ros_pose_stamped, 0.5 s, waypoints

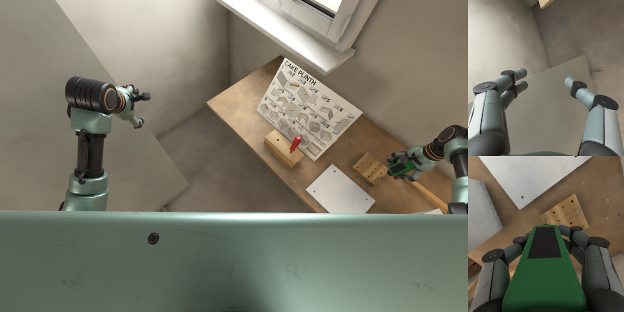R 396 -644 170, -1 2 -100, 98 19 -1, 35, tips 0 -27 145, 12 25 146, -12 26 146. L 529 321 377, 54 9 -84, -81 -23 -54, 60, tips 0 39 145, 12 -38 147, -12 -38 147. Base. Camera 115 -2 893, 42 0 -91, 1 -100 0
right_pose: {position: {x: 0.3963, y: -0.6444, z: 0.1703}, orientation: {x: -0.635, y: -0.773, z: -0.005, w: 0.011}}
right_gripper: {position: 0.0349}
right_thumb: {thumb_x: 0.0000, thumb_y: -0.0265, thumb_z: 0.1448}
right_index: {index_x: 0.0115, index_y: 0.0254, index_z: 0.1462}
right_middle: {middle_x: -0.0115, middle_y: 0.0256, middle_z: 0.1460}
left_pose: {position: {x: 0.5286, y: 0.3212, z: 0.3769}, orientation: {x: -0.760, y: 0.584, z: -0.193, w: 0.208}}
left_gripper: {position: 0.0595}
left_thumb: {thumb_x: 0.0000, thumb_y: 0.0391, thumb_z: 0.1450}
left_index: {index_x: 0.0115, index_y: -0.0375, index_z: 0.1465}
left_middle: {middle_x: -0.0115, middle_y: -0.0376, middle_z: 0.1467}
base: {forward: 0.0000, left: 0.0000, turn_left: 0.000}

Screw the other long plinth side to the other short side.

right_pose: {position: {x: 0.3962, y: -0.6444, z: 0.1675}, orientation: {x: -0.635, y: -0.773, z: -0.004, w: 0.010}}
right_gripper: {position: 0.0205}
right_thumb: {thumb_x: 0.0000, thumb_y: 0.0162, thumb_z: 0.1200}
right_index: {index_x: 0.0115, index_y: -0.0095, index_z: 0.1303}
right_middle: {middle_x: -0.0115, middle_y: -0.0093, middle_z: 0.1300}
left_pose: {position: {x: 0.5282, y: 0.3217, z: 0.3768}, orientation: {x: -0.761, y: 0.584, z: -0.194, w: 0.207}}
left_gripper: {position: 0.0606}
left_thumb: {thumb_x: 0.0000, thumb_y: 0.0397, thumb_z: 0.1450}
left_index: {index_x: 0.0115, index_y: -0.0378, index_z: 0.1466}
left_middle: {middle_x: -0.0115, middle_y: -0.0387, middle_z: 0.1467}
base: {forward: 0.0000, left: -0.0002, turn_left: 0.001}
